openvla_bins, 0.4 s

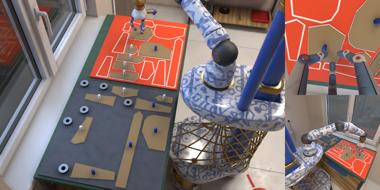R -18 -406 1804, 0 63 78, -48 68 -55, 30, tips 0 -23 146, 20 11 147, -20 12 147. Base. Camera 1233, 0 -62 -78

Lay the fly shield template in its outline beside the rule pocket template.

95 189 77 127 133 132 54 128 128 128 128 128 128 128 128 128 128 128 128
